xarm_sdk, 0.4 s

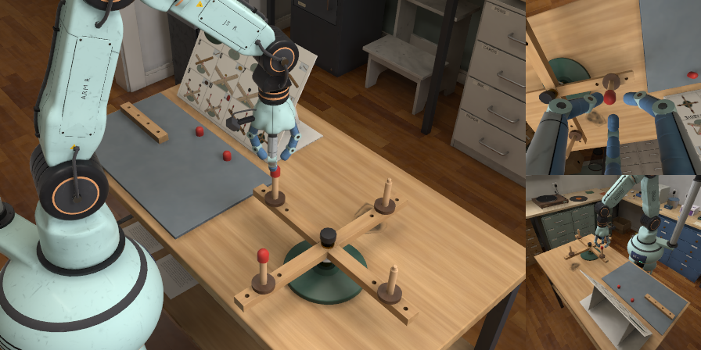R 346 -201 203, -1 -1 -100, 85 52 -1, 34, tips 0 -25 146, 22 13 147, -21 12 147. Base. Camera -504 -771 1039, 62 44 -65, 57 -82 -1
arm.set_servo_cartesian([345.6, -201.2, 203.2, -179.2, 0.3, 121.3])
arm.set_gripper_position(203)
arm.move_thumb(0.0, -25.1, 146.3)
arm.move_index(21.7, 12.9, 146.8)
arm.move_middle(-21.4, 12.2, 146.6)
base.move(0.0, 0.0, 0.0)

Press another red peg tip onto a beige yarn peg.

arm.set_servo_cartesian([384.1, -120.4, 203.6, -179.1, 0.2, 121.4])
arm.set_gripper_position(202)
arm.move_thumb(0.0, -24.9, 146.4)
arm.move_index(21.6, 12.9, 146.5)
arm.move_middle(-21.3, 12.8, 145.8)
